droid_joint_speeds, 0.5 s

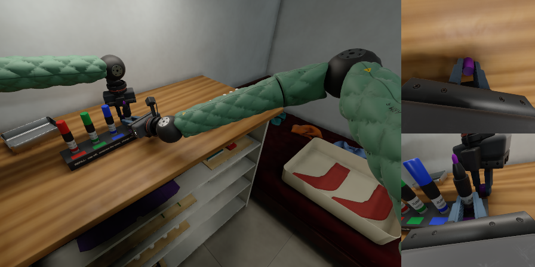R joints 100 18 -113 110 -15 -34 -65, 747 264 57, 53 83 -17, 84 -54 0, 20. L joints 106 49 -110 97 99 -81 -113, 823 306 20, 0 0 -100, 37 -93 0, 23. Torso joints 442. Base. Camera 150 2 436, 80 -1 -60, -1 -100 0

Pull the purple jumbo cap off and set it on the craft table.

[0.00, 0.00, 0.00, 0.00, 0.00, 0.00, 0.00, 1.00, 0.00, 0.00, 0.00, 0.00, 0.00, 0.00, 0.00, 0.66, 0.000, 0.000, 0.000, 0.000]
